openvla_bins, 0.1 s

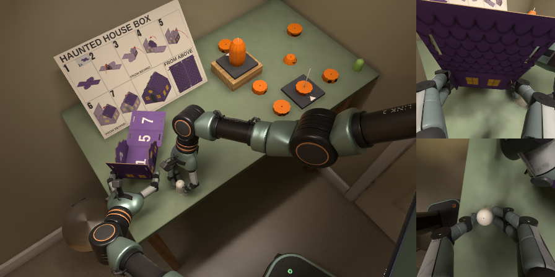R -80 137 973, -15 77 62, -72 -51 46, 24, tips 0 -22 146, 12 19 147, -12 20 147. L -197 103 912, 10 -55 83, 99 1 -12, 93, tips 0 52 146, 12 -58 147, -12 -58 147. Base. Camera 931, -4 -50 -86

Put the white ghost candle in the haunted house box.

128 127 127 128 128 128 16 128 125 129 128 128 128 128 129 129 128 128 128 128 128 128 158 128 128 128 128 128 128 128 128 128 128 128 128
